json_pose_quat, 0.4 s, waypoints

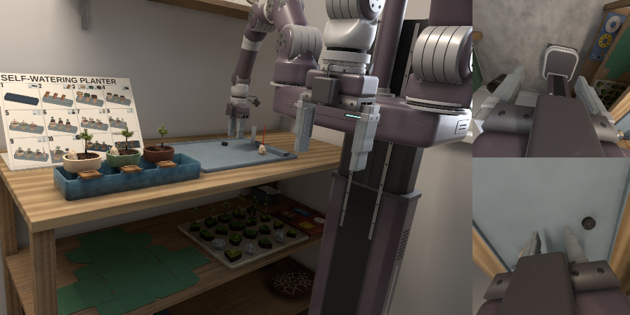R -104 -601 77, 0 1 -100, 0 -100 -1, 43. L 378 165 251, 0 0 -100, 0 -100 0, 94. Base. Camera 844 467 380, -65 -71 -27, -76 65 10
{"right": {"position": [-0.104, -0.601, 0.077], "rotation": [0.003, -1.000, 0.000, -0.001], "gripper": 0.043}, "left": {"position": [0.378, 0.165, 0.251], "rotation": [0.001, -1.000, 0.000, 0.001], "gripper": 0.094}, "base": [0.000, 0.000, 0.000]}

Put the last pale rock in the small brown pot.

{"right": {"position": [-0.105, -0.598, 0.078], "rotation": [0.002, -1.000, 0.000, -0.001]}, "left": {"position": [0.377, 0.168, 0.251]}, "base": [-0.047, 0.051, 0.004]}
